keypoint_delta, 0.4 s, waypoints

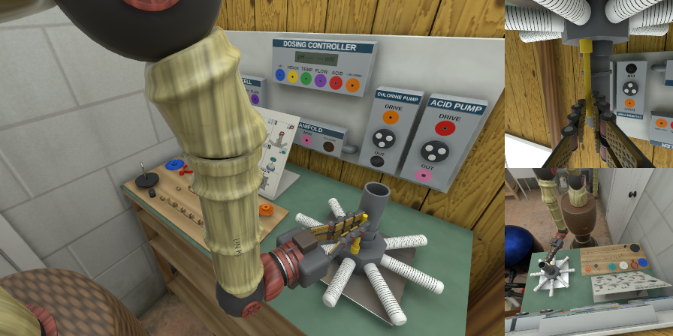R 210 386 349, 88 -1 47, -47 0 88, 8. Base. Camera 571, -2 56 83, 100 3 0

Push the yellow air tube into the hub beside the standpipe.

R499504500495502508503502494 B500500500
